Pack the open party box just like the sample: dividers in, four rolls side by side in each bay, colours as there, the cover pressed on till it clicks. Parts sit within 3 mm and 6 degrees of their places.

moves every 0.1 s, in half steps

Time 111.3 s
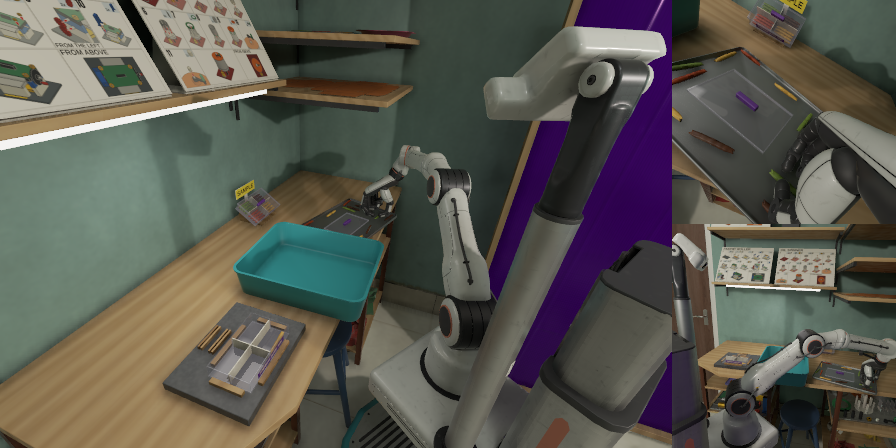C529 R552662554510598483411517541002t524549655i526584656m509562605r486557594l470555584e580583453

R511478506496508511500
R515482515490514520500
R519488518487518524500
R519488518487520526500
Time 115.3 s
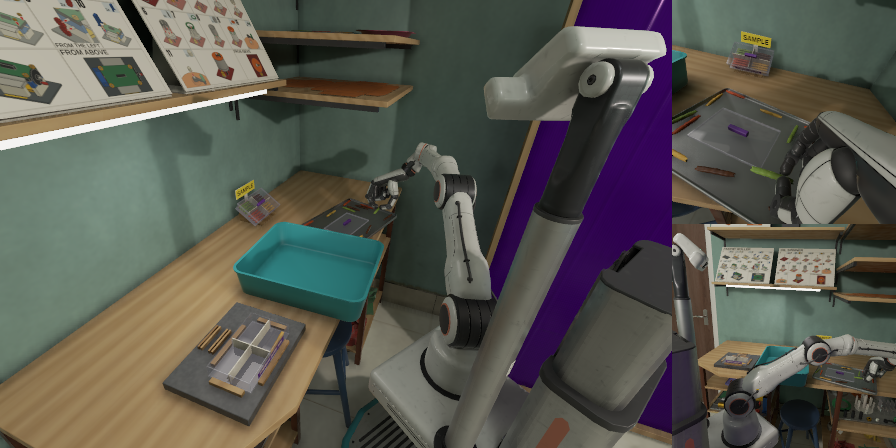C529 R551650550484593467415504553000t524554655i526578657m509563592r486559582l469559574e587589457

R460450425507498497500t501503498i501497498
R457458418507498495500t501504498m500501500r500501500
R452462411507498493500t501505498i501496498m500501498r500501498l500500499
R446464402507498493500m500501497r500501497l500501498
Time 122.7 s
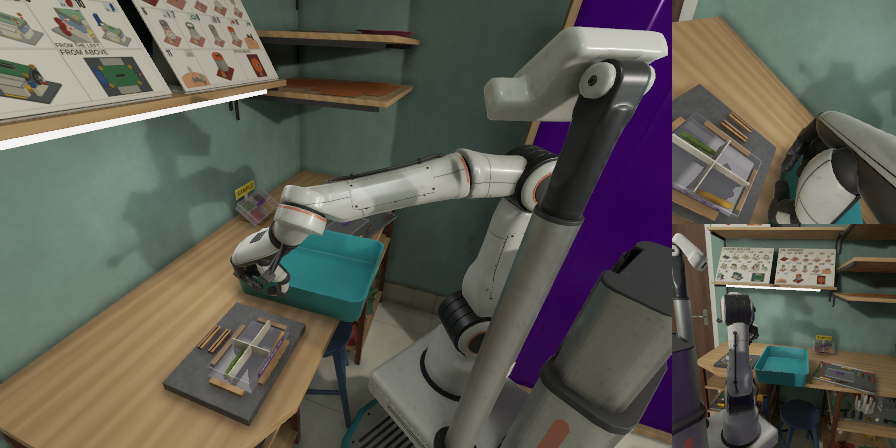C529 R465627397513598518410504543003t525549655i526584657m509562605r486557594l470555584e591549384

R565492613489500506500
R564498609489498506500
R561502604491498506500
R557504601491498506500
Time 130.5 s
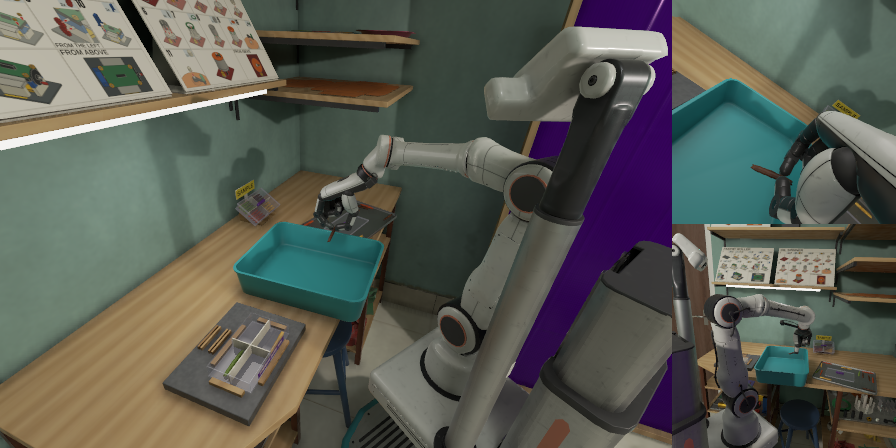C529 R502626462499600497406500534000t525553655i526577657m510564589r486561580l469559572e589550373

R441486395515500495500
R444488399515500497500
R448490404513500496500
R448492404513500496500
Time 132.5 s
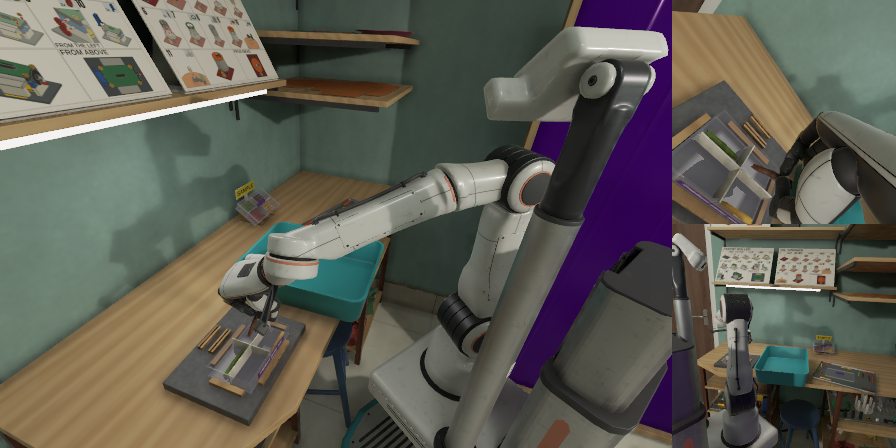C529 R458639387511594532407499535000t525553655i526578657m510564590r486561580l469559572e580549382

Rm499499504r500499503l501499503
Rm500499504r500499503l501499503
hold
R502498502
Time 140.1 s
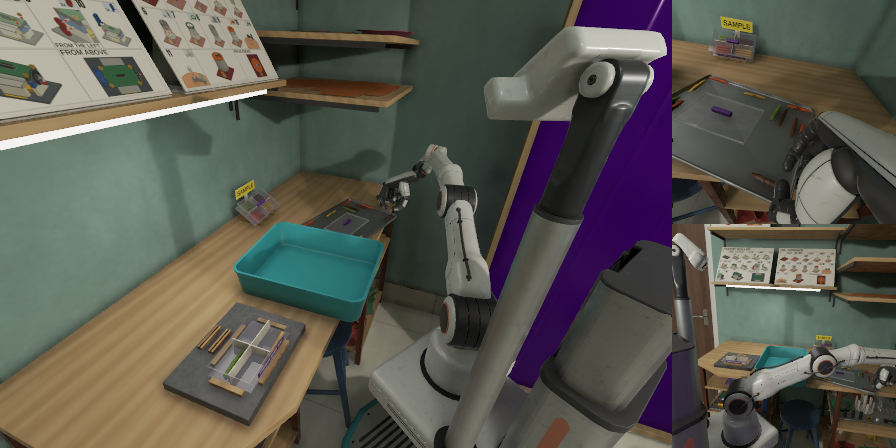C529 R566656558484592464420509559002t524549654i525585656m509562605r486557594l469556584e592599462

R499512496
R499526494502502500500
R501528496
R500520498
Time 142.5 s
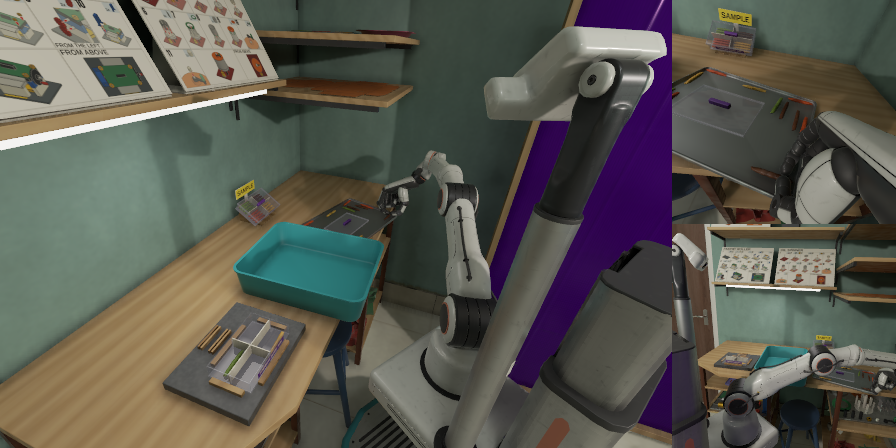C529 R566661557484592465420509560000t525554654i526578657m509562593r486558583l470558575e592597461

R494462489i501495497m500501496r500501497l500501497
R490448480t500503499i500497498r499502498
R478438465t500502499m500501501r499502500l500500501
R467432449502498498500m500500503r500501502l501499502
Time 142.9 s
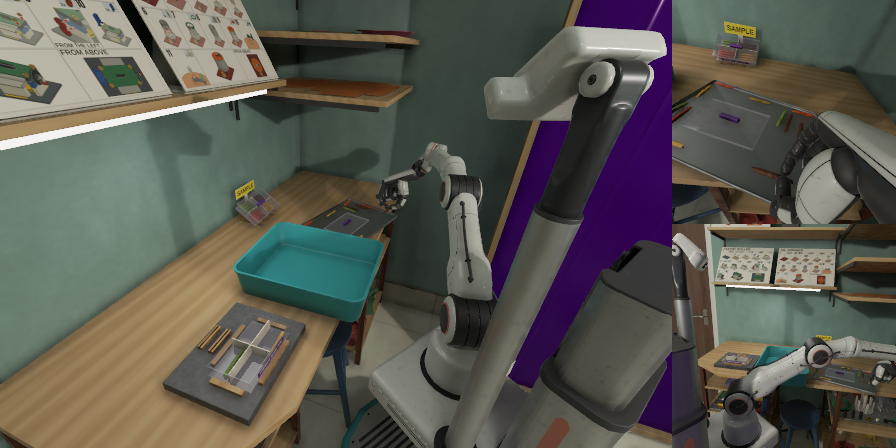C529 R562650552484592465420509560000t524553654i526578657m509563591r486560581l469559574e591589457

R456432434507496497500t501503499
R450434423507496495500t501504498i501496498m499500500r500501500l501500500
R448442414507496495500t501505498i501495498m500501498r499501498l500501499
R443448409507496495500l500501498
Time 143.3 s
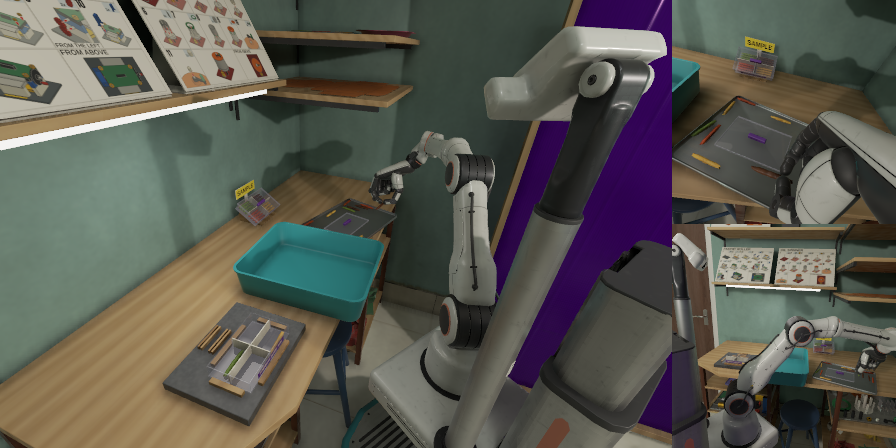C529 R551638535488595471419507558000t525554654i526578657m509564591r485560581l469559574e585569439

R436454400509494494500t501506497i501494497m500501498r500501498
R433462395511494494500r500501498
R432468391511494494500m500500499
R432474391511494494500
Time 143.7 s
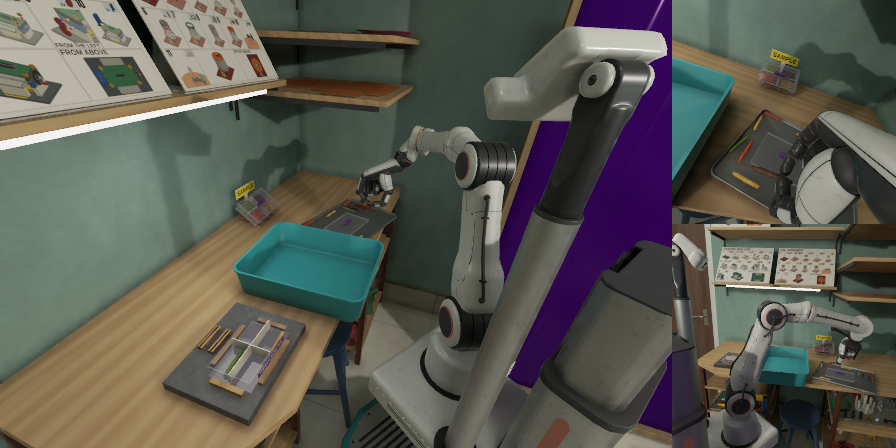C529 R537630513493598479417506556000t525554654i526578657m509564590r486561580l469559573e581554413

R430480388511494494500
R430484388511494494500
R432484391511492494500
R432486391511492494500
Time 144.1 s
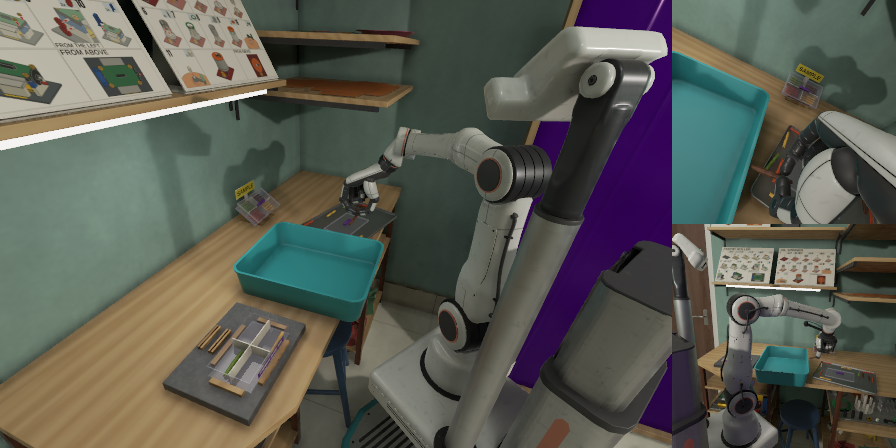C529 R522627489499599489415505552000t525554654i526578657m509564589r486561580l469559573e581549388

R434488391513494494500
R434488391513494494500
R432486391513492496500
R430488390513492496500
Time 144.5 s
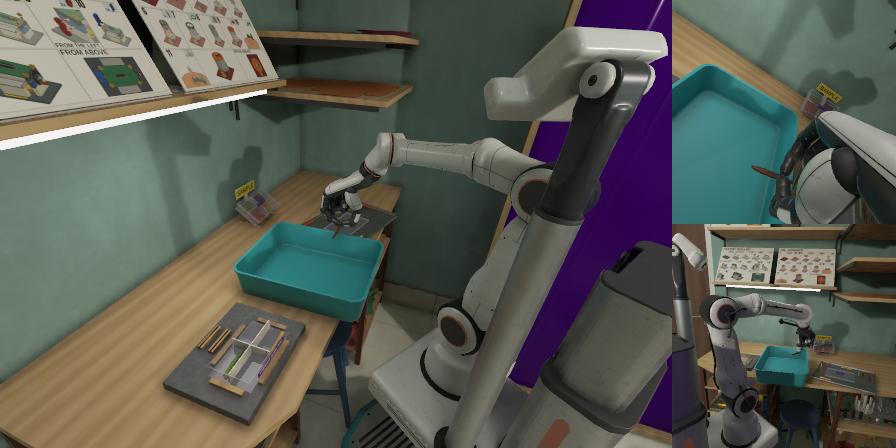C529 R506625466504600501413503549000t525554654i526578657m509564589r486561580l469559573e591550370

R433490393513494496500
R437490396511494496500
R438490400511494498500
R440492402511494498500
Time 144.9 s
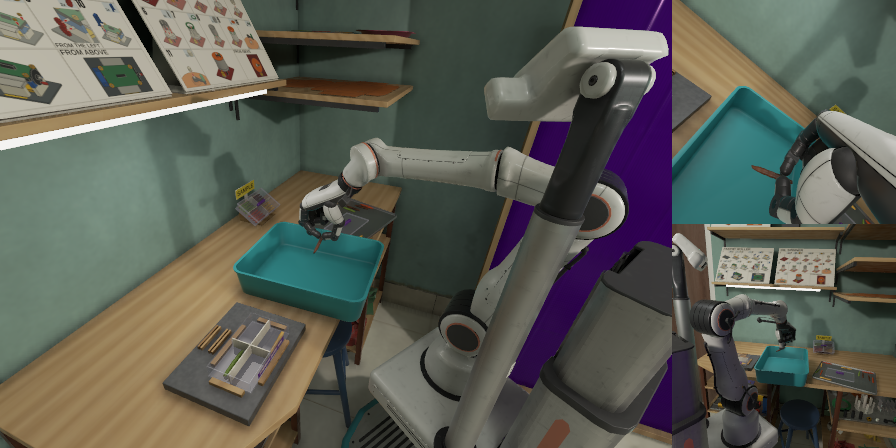C529 R492623444508599511411502545000t525554654i526578657m509564589r486561580l469559573e603553367

R438494400511494498500
R438496400511494498500
R436500400509494498500
R435504397509494498500
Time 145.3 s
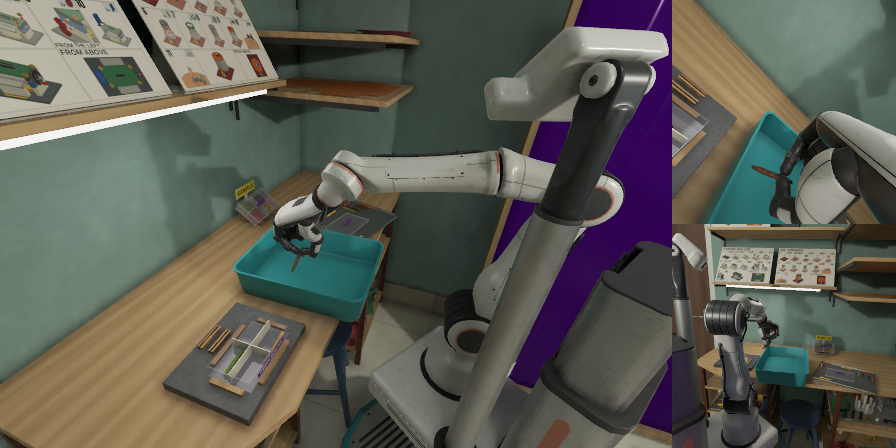C529 R478622423509597521409500542000t525554654i526578657m509564589r486561580l469559573e606552377

R433510395511494498500
R435518395509494498500
R437528396509494498500
R443536407507496497500
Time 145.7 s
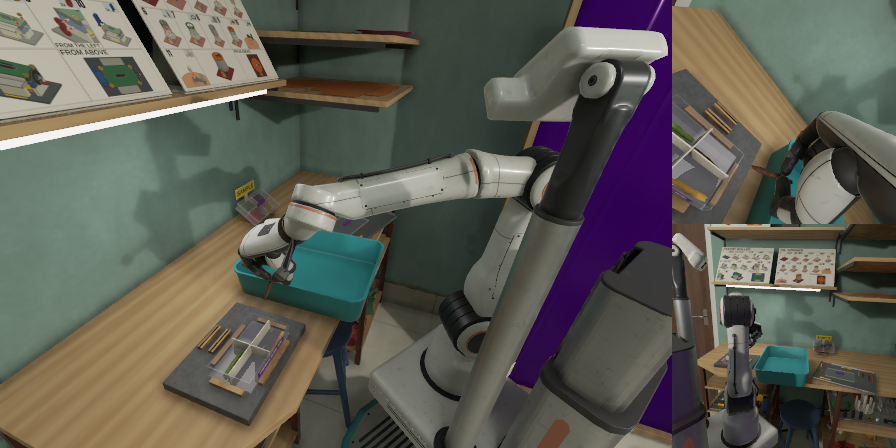C529 R464627400511595530408498538000t525554654i526578657m509564589r486561580l469559573e593550384

R450540421504496499500
R463542442
R477542461
R489538482
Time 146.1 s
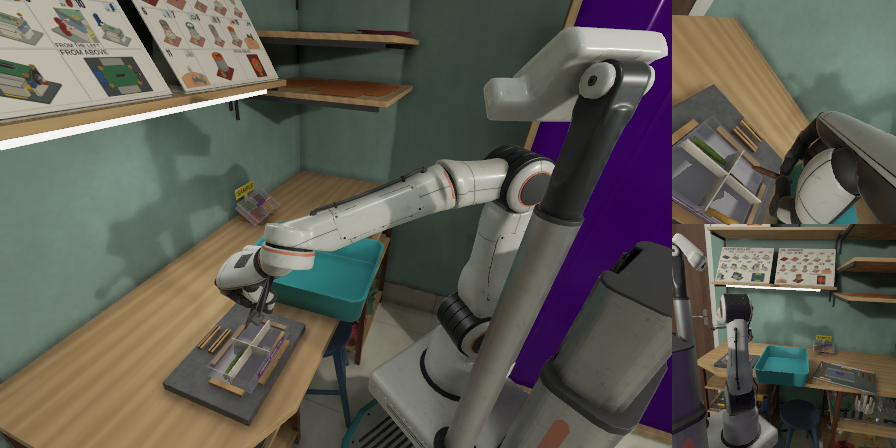C529 R456636388511594532407498537000t525554654i526578657m509564589r486561580l469559573e580549382

R495530493498500500500
R500516500
Rt500504499i501496498
R502498502t500503499i501497498m500500501r500500501l501499501
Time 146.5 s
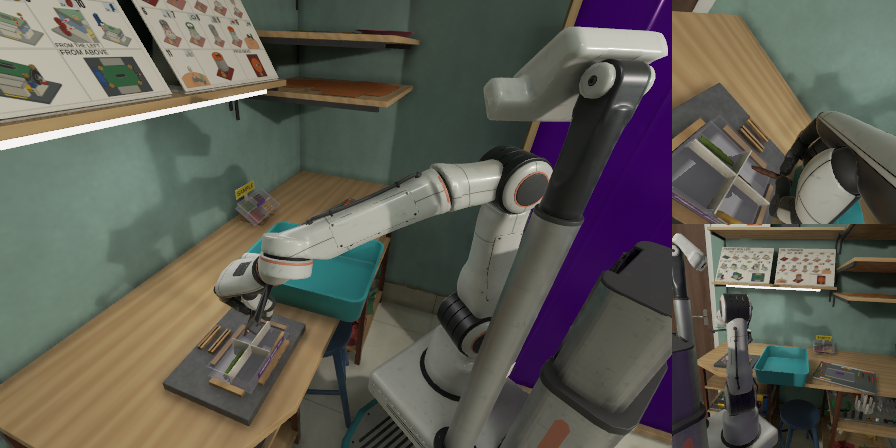C529 R456639388511594532407498537000t525554655i526578657m509564589r486561580l469559573e578549382

Rm500499503r500499502l501499502
Rm500499504r500499503l501499503
Ri500497499
R504500503
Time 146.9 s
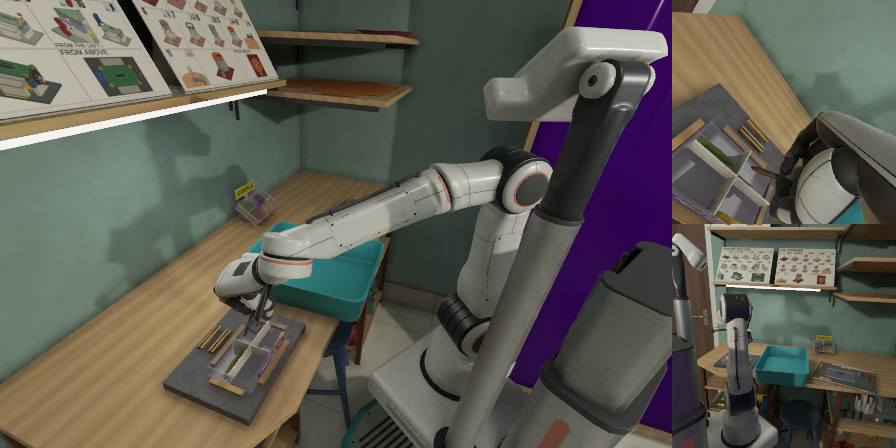C529 R455639388511594532407498537000t525554655i526578657m509563593r486560583l469558575e578549382

R505500505m500500502r500499501
hold
hold
hold
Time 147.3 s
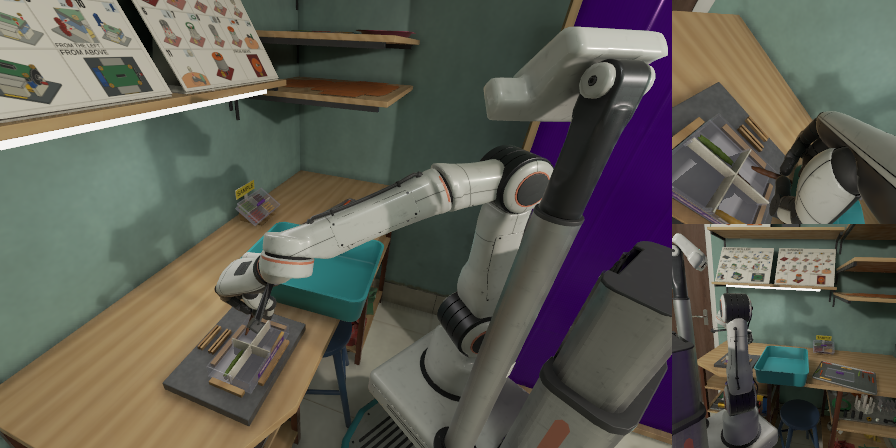C529 R456639388511594532407498537000t525554655i526578657m509563595r486559584l469558576e579549382

R500516498500500502500
R499532494499500504500
R499536494l501499501
R501530496
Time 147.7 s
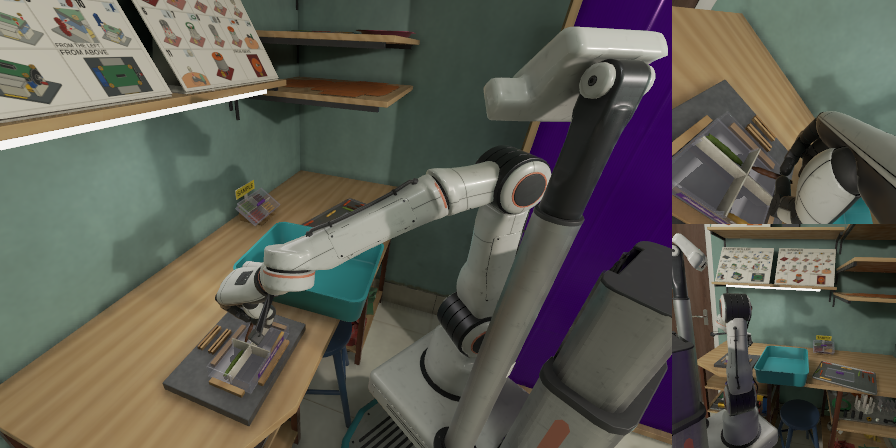C529 R455645387510594531407497537000t525554655i526578657m509563595r486559584l470557576e577549382

R502520498
R502510500t500502499i500498499
Rt500501500i500499500
Rt500499500i500501500
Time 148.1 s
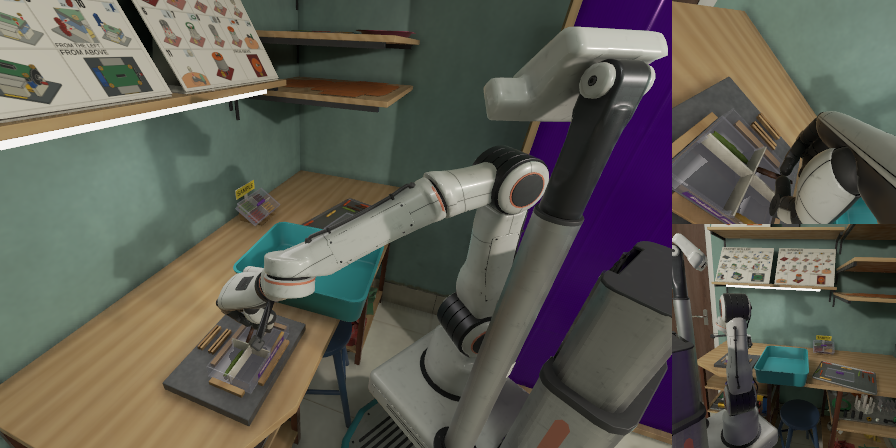C529 R455648387510594531407497537000t525554655i526578657m509563595r486559584l470557576e576549381

Rt500498500i500502500
Rt500497500i500503500
Rt500496500i499505500m500499504r500499503l500499502
Rm500498506r500497505
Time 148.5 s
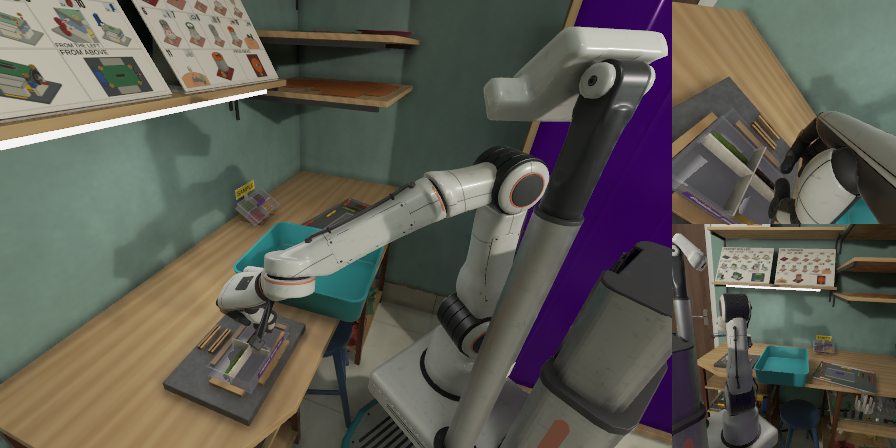C529 R455647387509594531407497537001t525550655i526583657m509562598r486558586l469556578e576549381

Rm500498506r500497505l500499502
Rm500499504r500499504l500500502
Rm500500503r500500503l501500502
Ri500500499m499501503l501500502
Rr500501502l501500502
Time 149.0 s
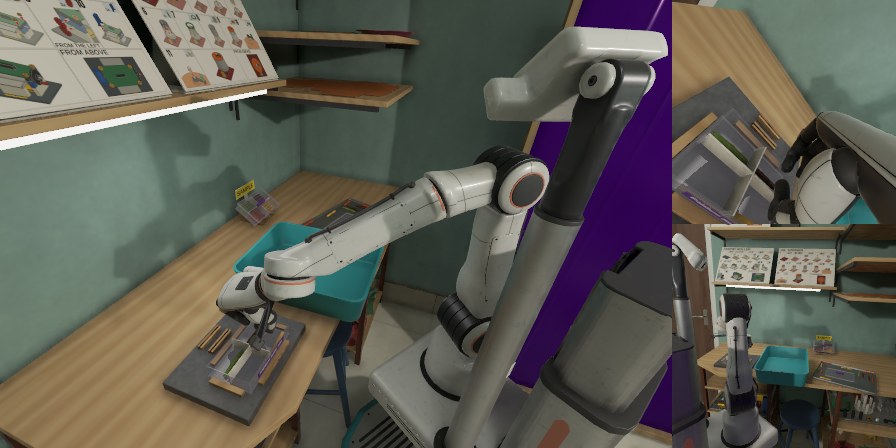C529 R455647387509595531407497537003t525549655i525585657m509561604r486556592l470556581e576549381

Rm500501502r500501502l500500503
R502496500
R503486505500502500500l500500502
R506474513
R511464529498506502500
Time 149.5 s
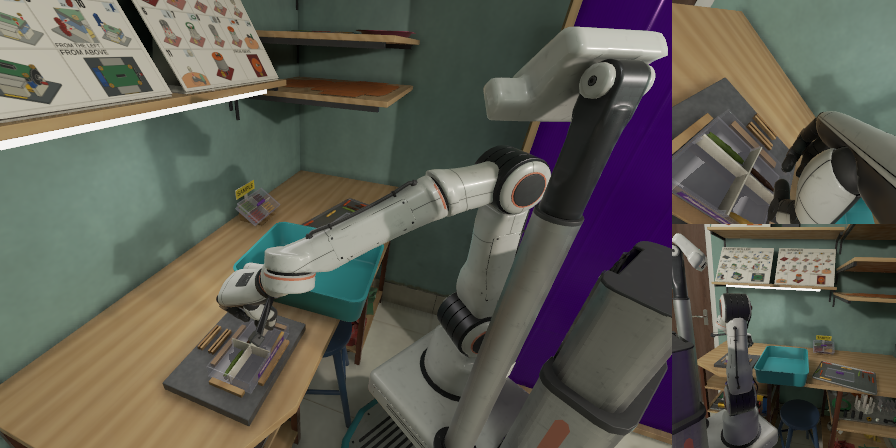C529 R456645388510594531407497538003t525549655i525585657m509561605r486557593l469556584e577549382

R517460546498512502500
R527462569497516504500
R535464589497522504500
R540470606495528503500
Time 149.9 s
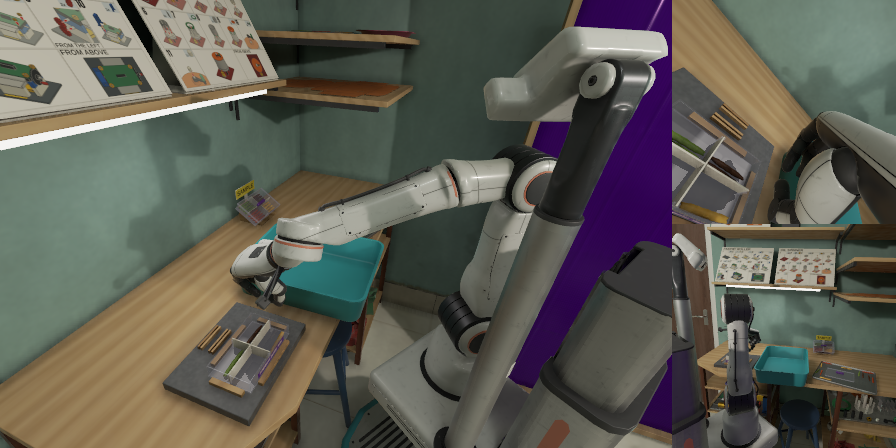C529 R461637402511596527413496549003t525549655i525585657m509561605r486557593l469556584e585549383

R544476617495532505500
R546482619496534507500
R549482622499536506500
R549486622499536506500
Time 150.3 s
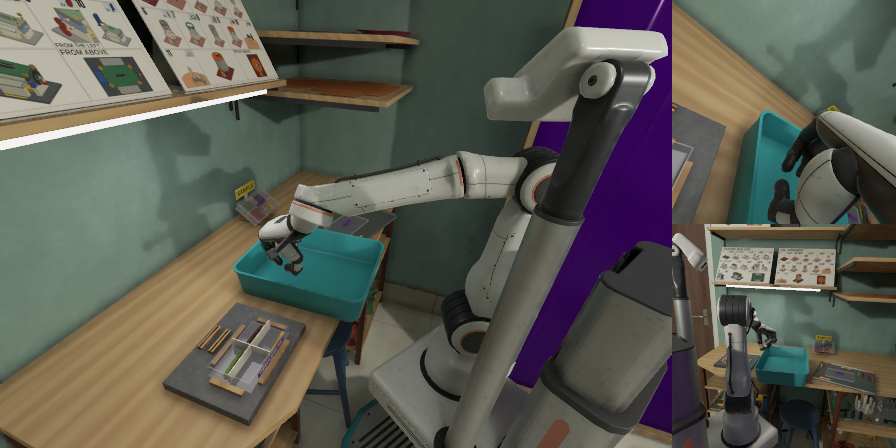C529 R471632428512597520428495569003t525549655i525585657m509561605r486557593l469556584e591549382

R547490621500538508500
R547492621502538509500
R549496624502540509500
R549500624502540509500
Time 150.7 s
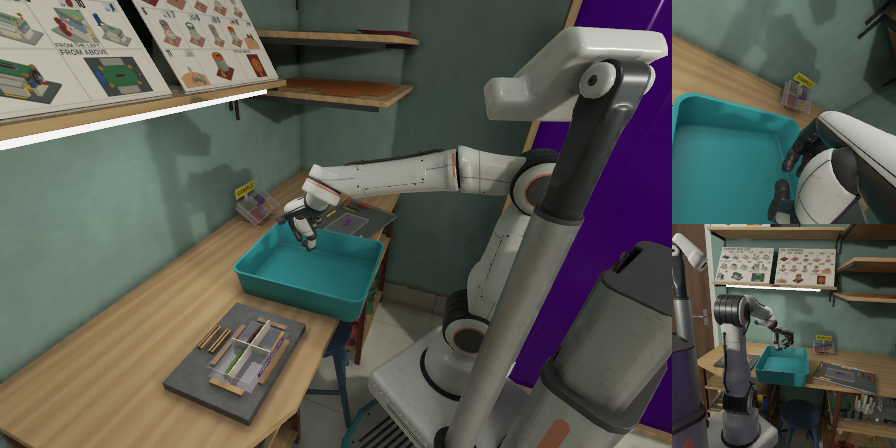C529 R482631454510599514451493587003t525549655i525585657m509561605r486557593l469556584e590549380

R549502624503542507500
R549504622505542507500
R549508622504542509500
R549512622506540509500
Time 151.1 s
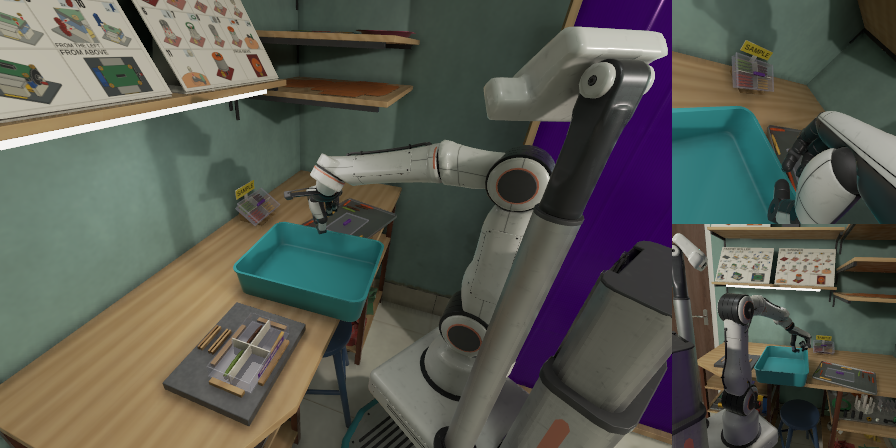C529 R492632480507599510480491598003t525549655i525585657m509561605r486557593l469556584e582549384

R548514620507540507500
R548516620507540507500
R546520619509538508500
R546522617509538506500
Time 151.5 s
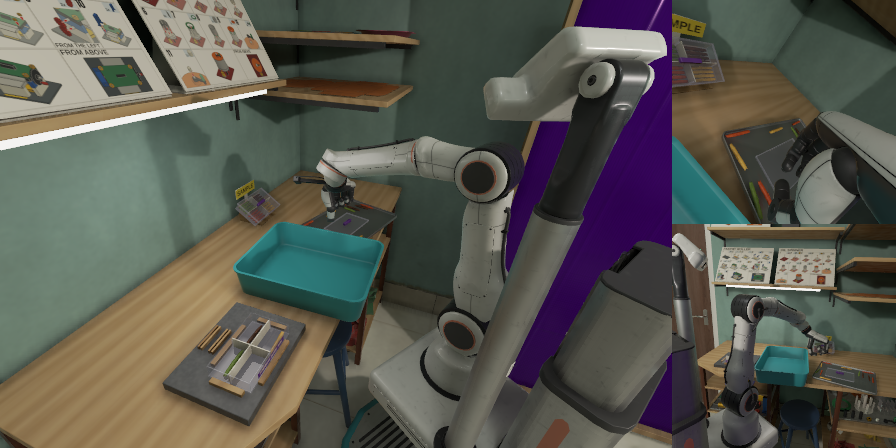C529 R502635507503599511510489599003t525549655i525585657m509561605r486557593l469556584e572550394

R548526618509538506500
R548530618509538506500
R546532617509536506500
R545534615509534506500
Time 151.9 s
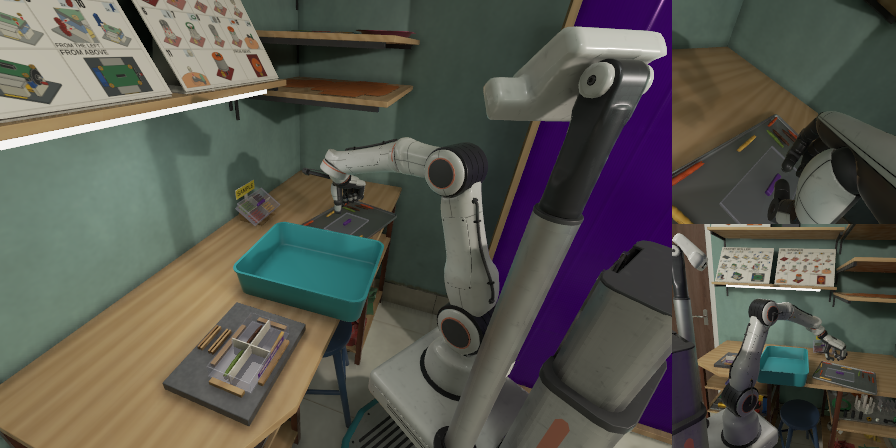C529 R513641532502599514538487592003t525549655i525585657m509561605r486557593l469556584e562556410

R545536611509532504500
R541536604510528502500
R535534591510524502500
R530532575508518502500
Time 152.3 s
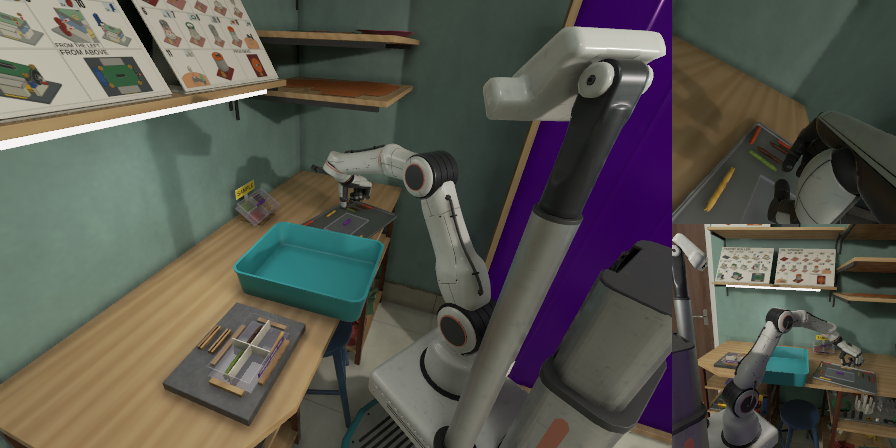C529 R522649555502598517557485581003t525549655i525585657m509561605r486557593l469556584e556566428

R522530555506514501500
R513528537506510501500
R508524522
R504512509504502499500
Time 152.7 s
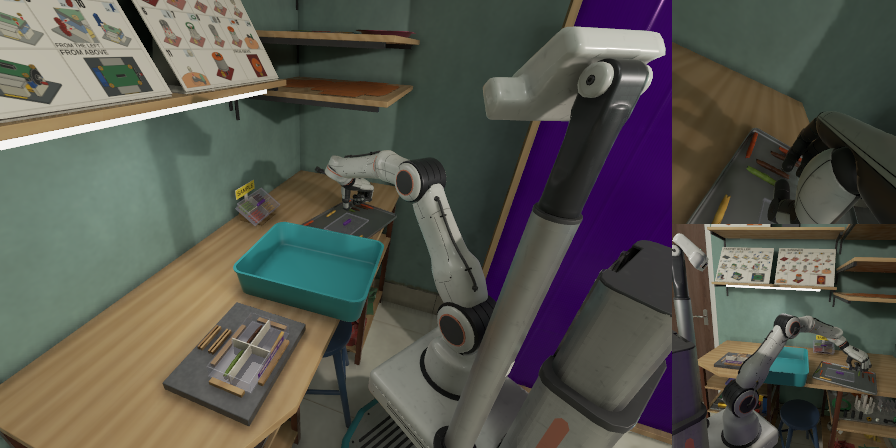C529 R525655565503598519563484576003t525549655i525585657m509561605r486557593l469556584e554572435

hold
hold
hold
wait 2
R500498498
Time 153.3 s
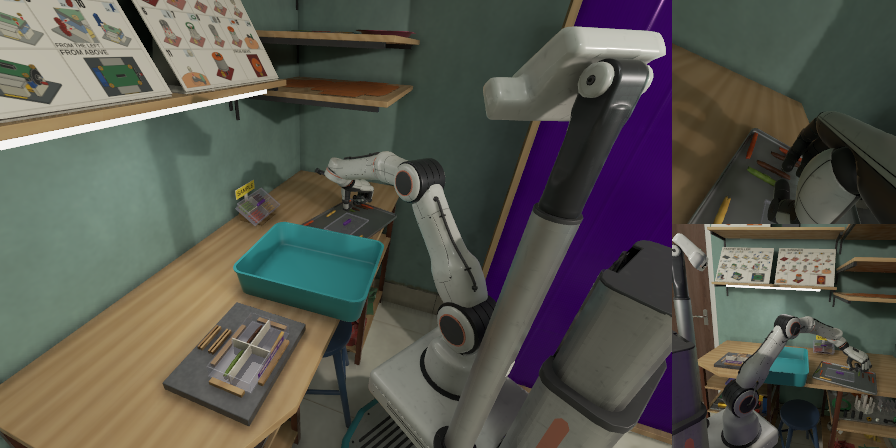C529 R525656565503598520563482575003t525549655i525585657m509561605r486557593l469556584e554572436

R501498496
hold
R500498498
hold
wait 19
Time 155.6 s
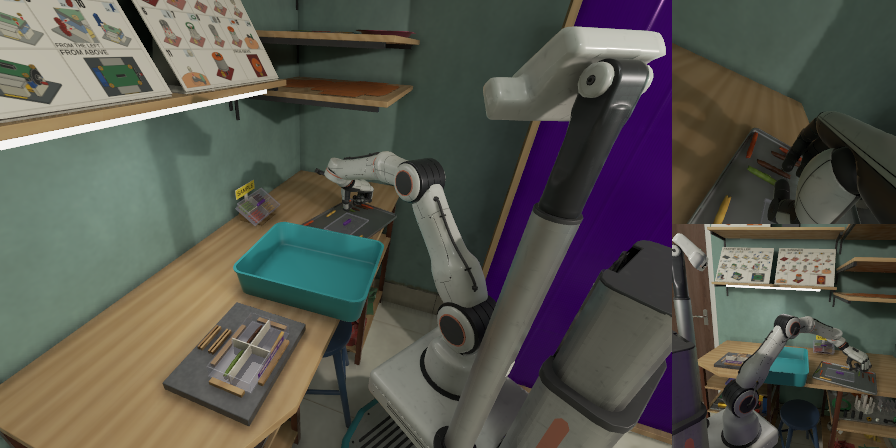C529 R525656565503598520563482575003t525549655i525585657m509561605r486557593l469556584e554572435

R486502511500498500500
R473506525
R468510528500498500500
R468510526
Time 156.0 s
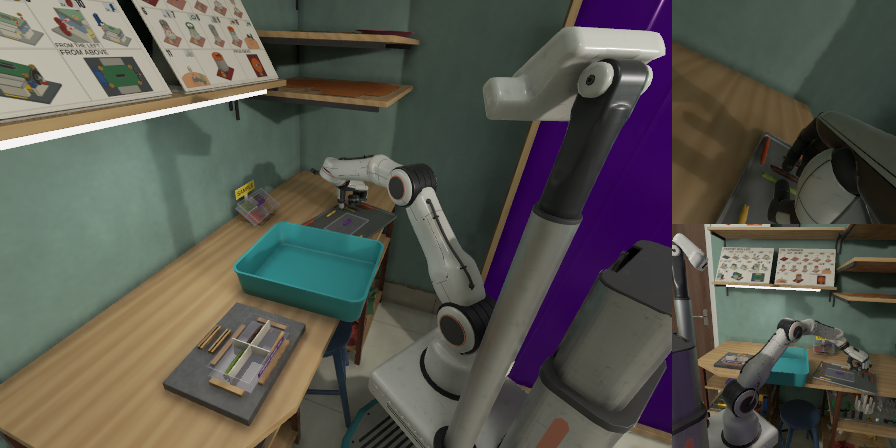C529 R520657570503598520562483576003t525549655i525585657m509561605r486557593l469556584e551577439

R480512517502498502500
R495518505
R502518498502498500500
R501518496
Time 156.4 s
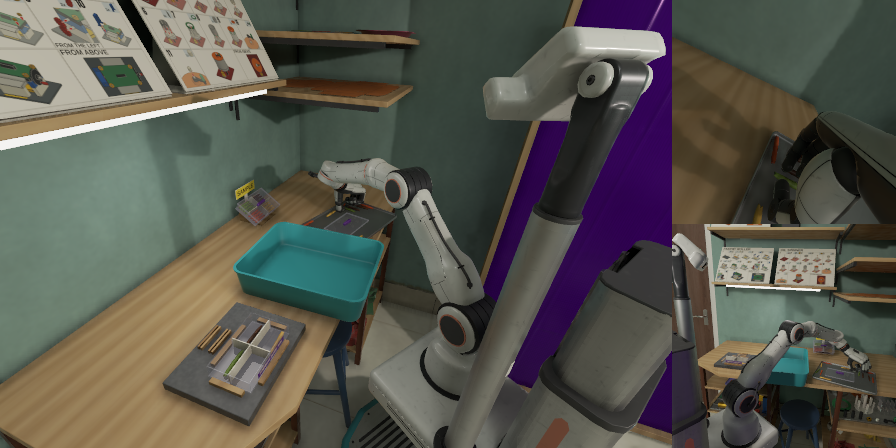C529 R518662571503598520561482577003t525549655i525585656m509561605r486557593l469556584e549580442

R497510493
R494504491
R491504484
R488502479t499499501
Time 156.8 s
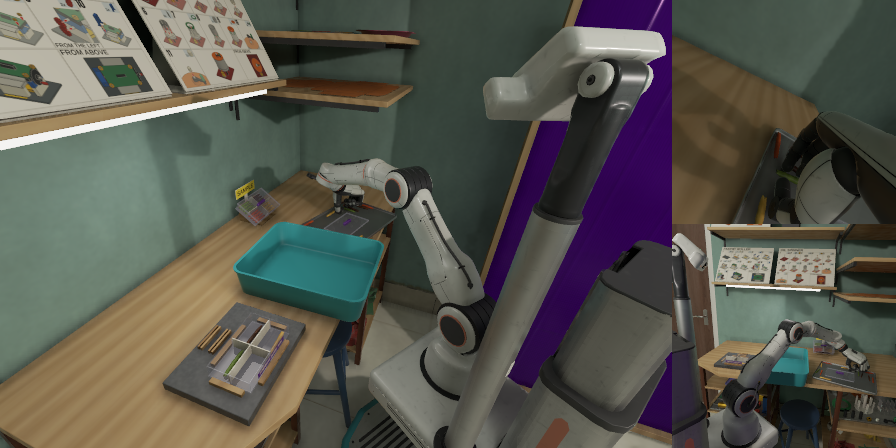C529 R516662569502598521561482577001t525551653i525585656m509561605r486557593l469556584e549580441

R484502476
R484502476t499498502
R487502475t499497502
R486500477
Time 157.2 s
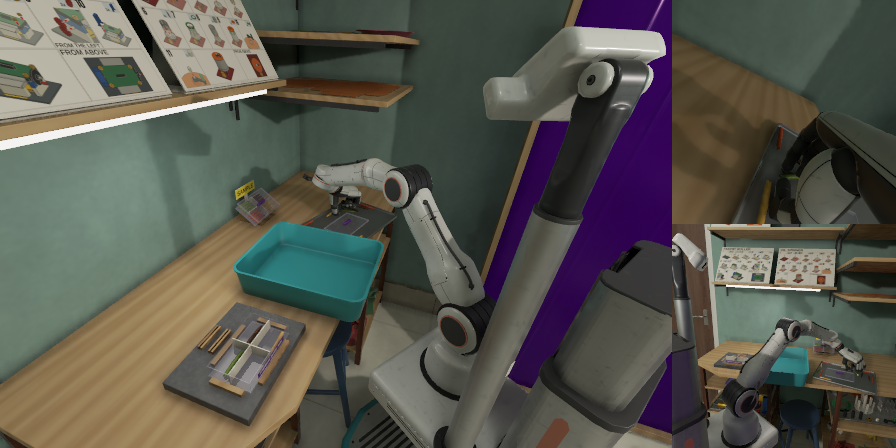C529 R513662565502598521561482577001t524551654i525585656m509561605r486557593l469556584e548578438

R492494488t500496502
R502486498498498502500t500496502
R512486502497486505500t500498500
R518488503496472509500t500501499
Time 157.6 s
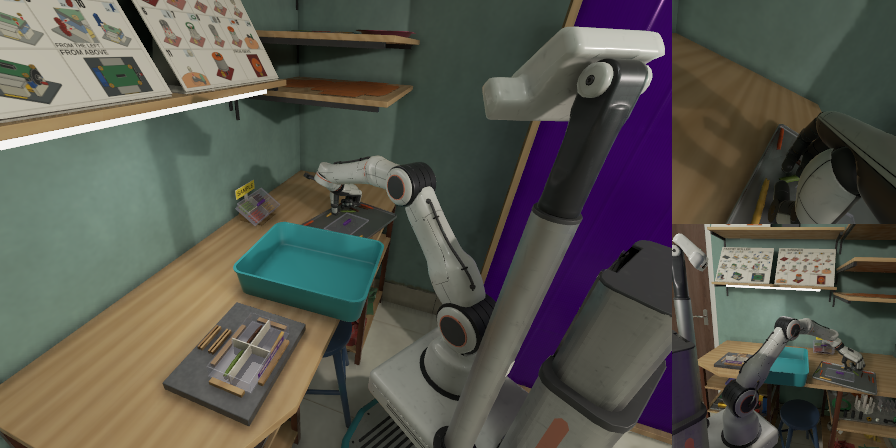C529 R513660564499598519556485581004t524547655i525585656m509561605r486557593l469556584e549575437

R520490504495464513500
R520490504495462513500
R520490504495464513500
R518490503497464516500
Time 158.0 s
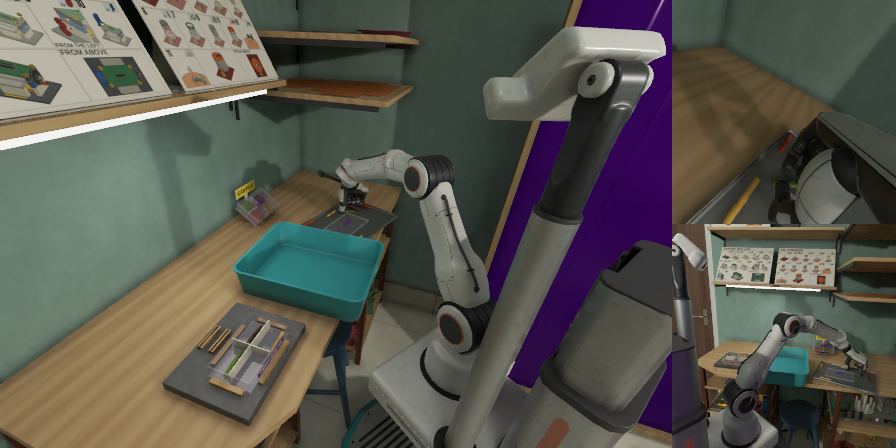C529 R516659565486598513532492594003t524549655i525585656m509561605r486557593l469556584e558569434

R516492503497466516500
R518490503497468514500
R516490503496468511500
R515490505498470512500
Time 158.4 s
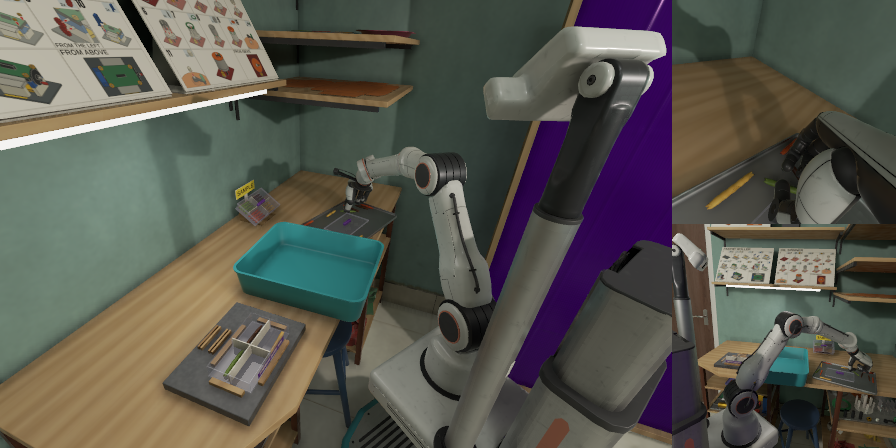C529 R518658565476597505509497600003t524549655i525585656m509561605r486557593l469556584e565567434

R515492505497470514500
R515492505495470513500
R515492505496470511500
R513492505497468514500
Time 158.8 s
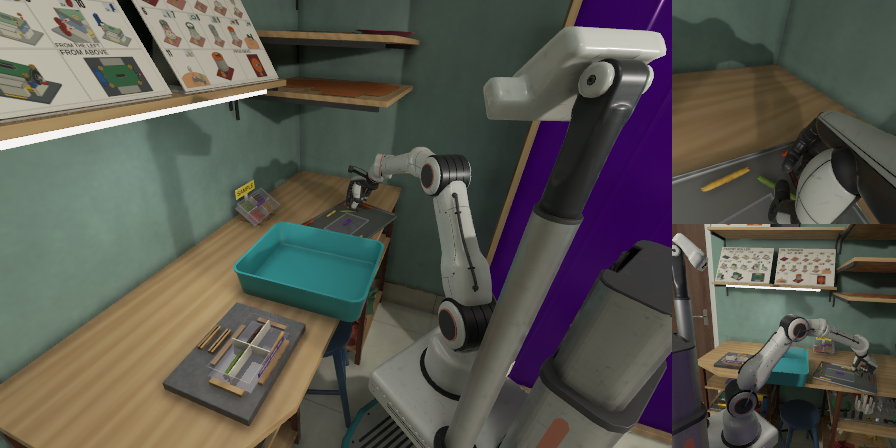C529 R521657566469595496486500599003t524549655i525585656m509561605r486557593l469556584e570569438

R513492507497466516500
R511494504498476512500
hold
R500496498
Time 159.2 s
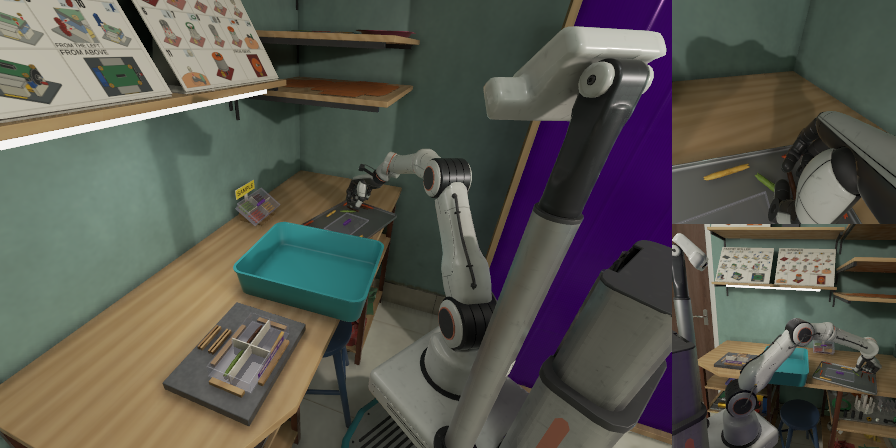C529 R522656567464593490473500596003t524549655i525585656m509561605r486557593l469556584e573573443

hold
R500498498
R506504491500512500500
R513512484500528500500
R511516484500524500500
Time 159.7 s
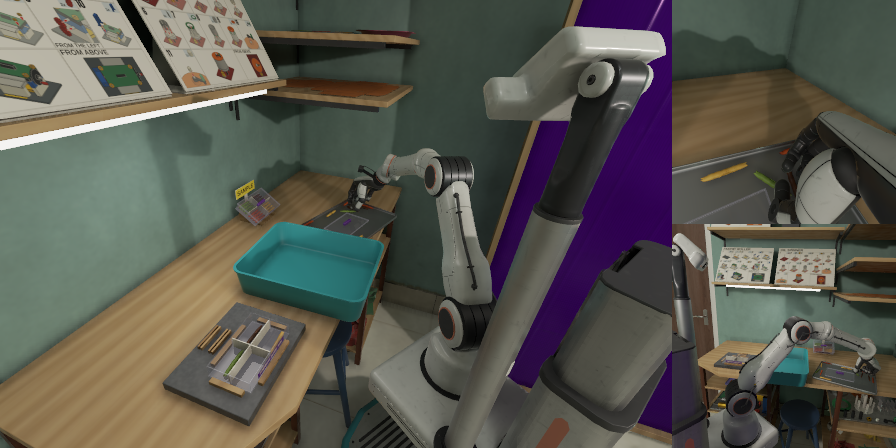C529 R524658566463593494483500599003t524549655i525585656m509561605r486557593l469556584e573570440

R505518493
R502518498
R500516498
R500510498
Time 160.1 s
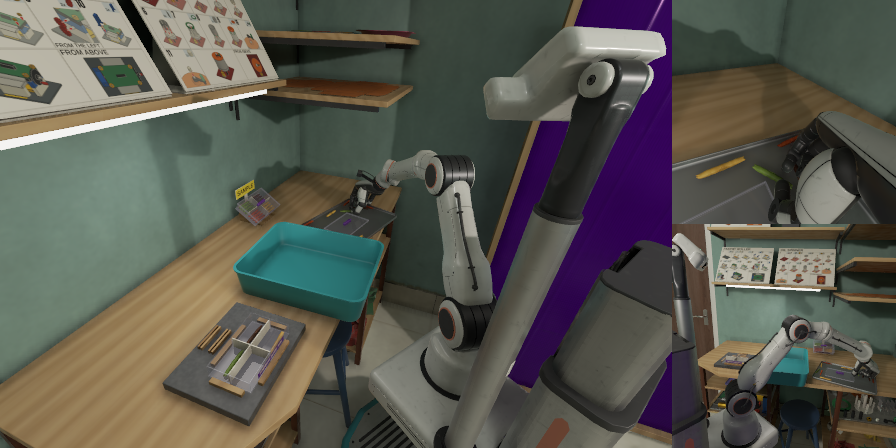C529 R524661565462593495487500599003t524549655i525584656m509561605r486557593l469556584e573570440

R500508498
hold
Ri500500501
hold
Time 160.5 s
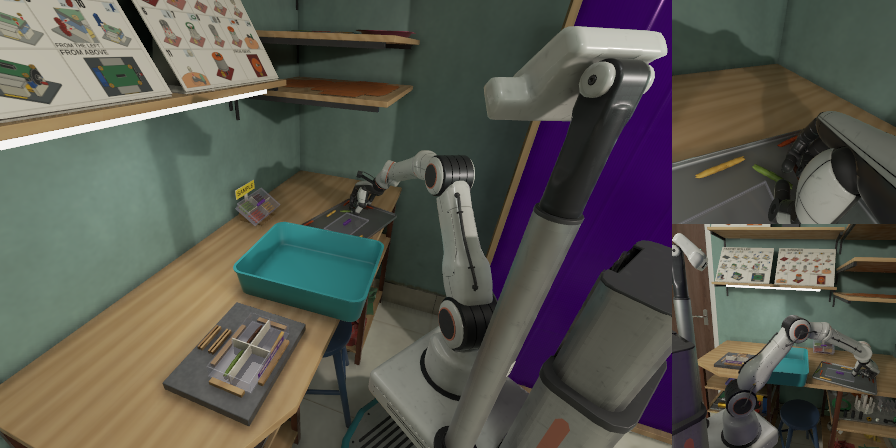C529 R524662565463593496486499599002t524549655i526583656m509561605r486557593l469556584e573570440

Rt501501500i500500501
Rt500505500i500496501
hold
Rt500504500i500495500
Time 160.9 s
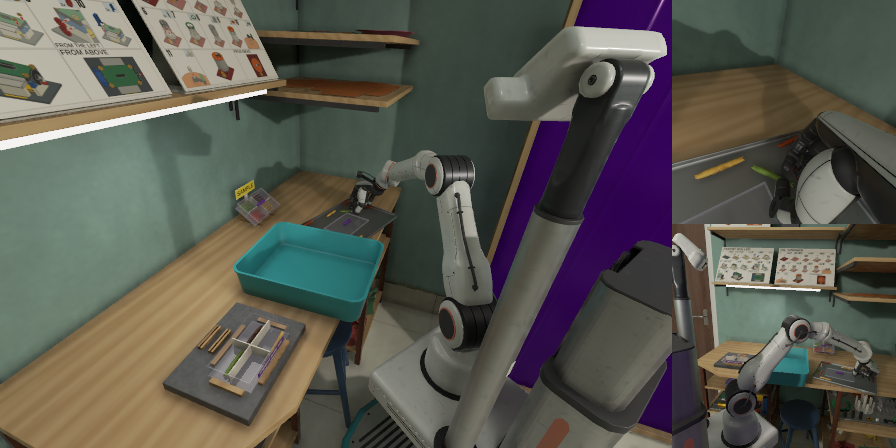C529 R525662566463593496487499599000t524553655i526581657m509562605r486557593l469556584e573570440

Rt500504500i500494500
hold
Rt500499499i500499499
Rt501501498i501497497m500500499r500500499
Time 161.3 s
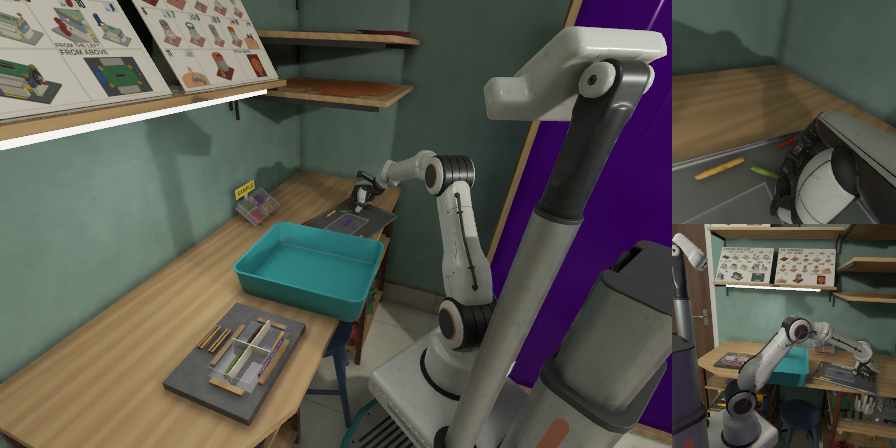C529 R524661566463593496486499599000t524554655i526579658m509562605r486557593l469556584e573570440

Rt501504497i501495496m500500496r500500496l501500497
Rt501506497i501495497m500499495l501501496
Ri501495498m500500495r500500496
Rm500500495r500500496l501501496
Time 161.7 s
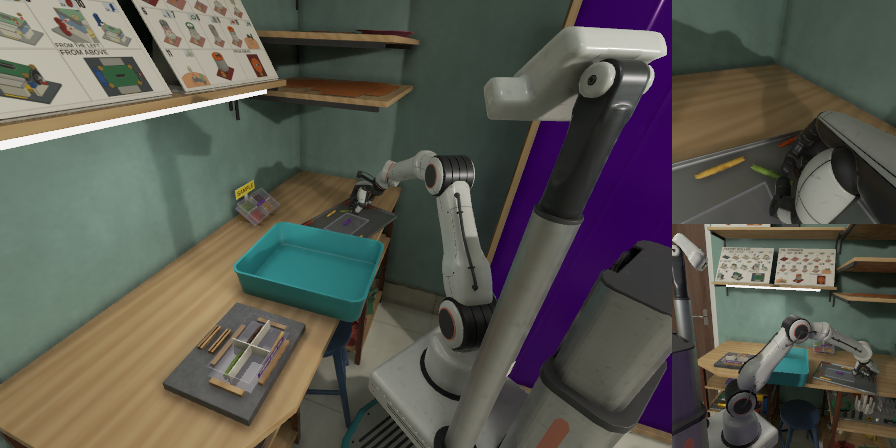C529 R524662565463593496486499599000t525553654i526578656m509561600r486557589l470557580e573570440

Rm500500496r500500496
Rm500500496r500501496l500501497
Rm500500496r499501496l500501497
Rt500505498i500496498
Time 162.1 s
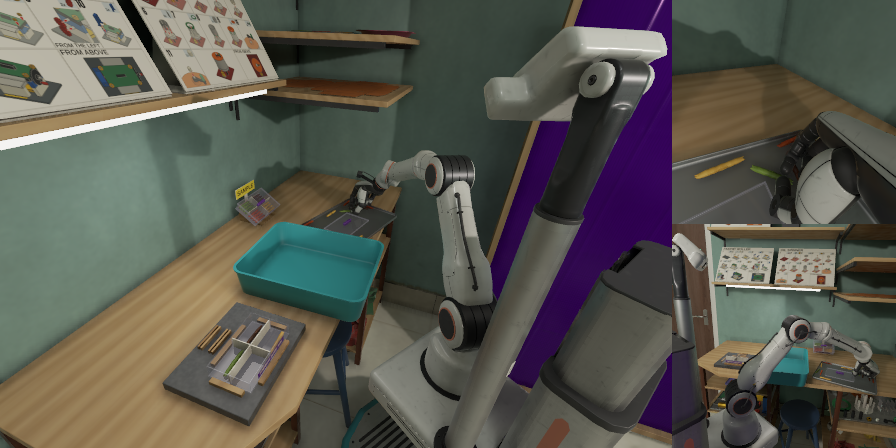C529 R525662565463593496487499599000t525554654i527578656m509562594r486558584l470558576e573570440

Rt500502499i500498499m500500501r500499500l501500500
R499504494t500499500i500501500m500500503r501499503l501499502
R501496494
R501484496t500498500i500502500
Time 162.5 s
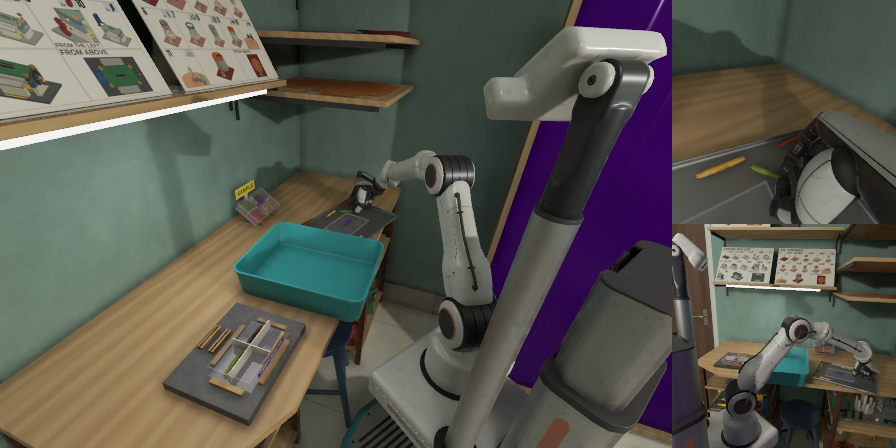C529 R524661565463593495487499599000t525553654i527579656m509561596r487556586l470557577e573570439

R500472498t500497500i500504500l500500501
R500466498t500497500i499504500m500500503r499500503l500499502
R500476498m499500507r499501505l500500504
Rm499500507r499501505l500500504
